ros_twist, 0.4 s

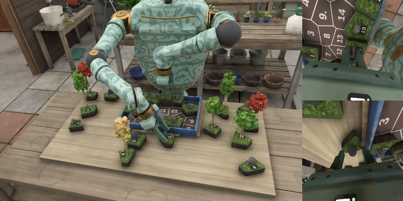R 538 57 71, -3 51 -86, -100 -5 1, 52. L 302 16 96, -1 0 -100, -100 0 1, 16. Base. Camera 1210 227 794, -75 -24 -62, -24 97 -9

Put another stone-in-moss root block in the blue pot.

right_twist: {linear: {x: -0.001, y: 0.002, z: -0.002}, angular: {x: 0.00, y: 0.00, z: 0.00}}
right_gripper: {position: 0.052}
left_twist: {linear: {x: 0.000, y: 0.000, z: -0.035}, angular: {x: 0.00, y: 0.00, z: 0.00}}
left_gripper: {position: 0.000}
cmd_vel: {linear: {x: 0.000, y: 0.000}, angular: {z: 0.000}}
